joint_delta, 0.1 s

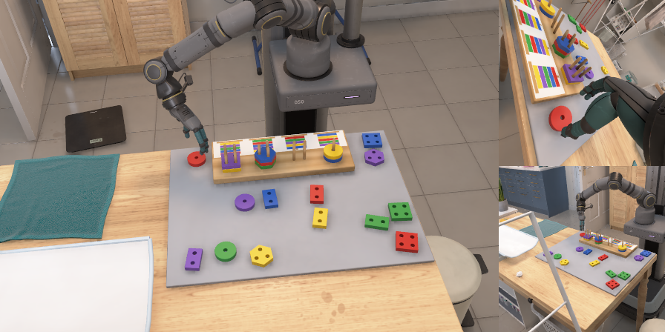R joints 34 52 -46 88 71 84 -135, 326 -350 830, 0 1 -100, 83 56 0, 68, tips 12 -1 104, 18 80 106, 3 80 105. Torso joints 492. Base. Camera 1427 -249 1813, -71 3 -70, 9 99 -5

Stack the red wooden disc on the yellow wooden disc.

R512531515511540465486500t500501500i500500500m500500500 B500500500
